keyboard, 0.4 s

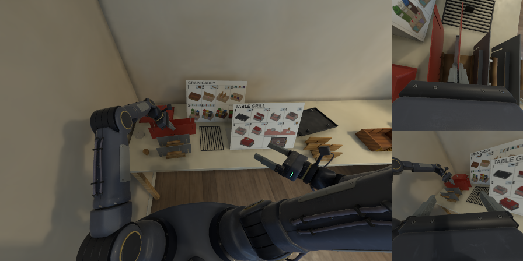R 262 457 272, -67 23 70, 73 32 60, 110. L -147 678 577, 51 86 7, 14 0 -99, 2. Base. Camera 789, 0 77 63, 100 0 0

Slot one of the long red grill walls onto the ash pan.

L> d11 r78 s10 q1 x2
